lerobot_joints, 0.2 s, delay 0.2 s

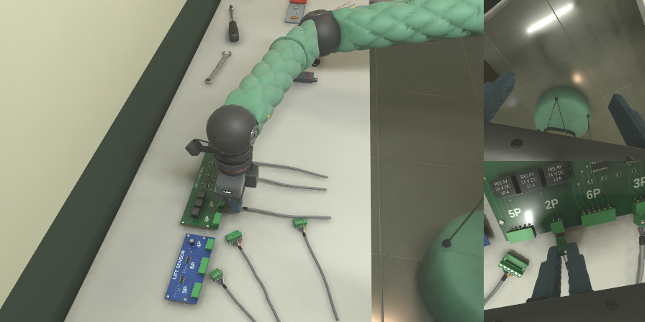R joints 69 47 -63 87 -105 100 -100, 879 -364 826, 0 0 -100, -71 -70 0, 9. L joints 76 38 -58 108 86 -116 66, 733 155 993, 0 0 -100, 0 -100 0, 110. Torso joints 531. Camera 1154 99 1532, -36 -58 -73, -83 55 -2
{"right_j1.pos": 69.4, "right_j2.pos": 47.0, "right_j3.pos": -62.5, "right_j4.pos": 86.6, "right_j5.pos": -105.0, "right_j6.pos": 100.3, "right_j7.pos": -100.0, "right_grip.pos": 9, "left_j1.pos": 76.2, "left_j2.pos": 38.3, "left_j3.pos": -57.7, "left_j4.pos": 108.4, "left_j5.pos": 86.1, "left_j6.pos": -115.6, "left_j7.pos": 66.1, "left_grip.pos": 100, "t1.pos": 531.4}

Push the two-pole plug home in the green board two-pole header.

{"right_j1.pos": 69.8, "right_j2.pos": 46.7, "right_j3.pos": -62.6, "right_j4.pos": 85.2, "right_j5.pos": -104.8, "right_j6.pos": 100.5, "right_j7.pos": -101.3, "right_grip.pos": 0, "left_j1.pos": 76.2, "left_j2.pos": 38.3, "left_j3.pos": -57.7, "left_j4.pos": 108.4, "left_j5.pos": 86.1, "left_j6.pos": -115.6, "left_j7.pos": 66.1, "left_grip.pos": 100, "t1.pos": 531.4}
